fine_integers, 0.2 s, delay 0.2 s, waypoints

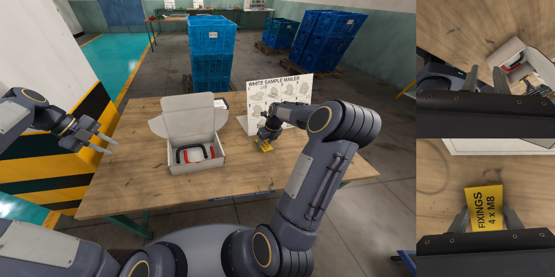R 503 -380 15, 0 0 -100, 21 -98 0, 59. L 418 298 200, 4 -50 -87, 75 -56 35, 27. Base. Camera 52 -11 592, 68 -9 -73, -13 -99 0
50301,-38005,1492,-31232,-3268,-25,5895,41750,29816,19993,24029,10948,-2437,2710,0,0,0

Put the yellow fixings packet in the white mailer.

50328,-37813,10394,-31223,-3269,51,4935,41753,29838,19989,24048,10900,-2414,2710,-7,0,-3
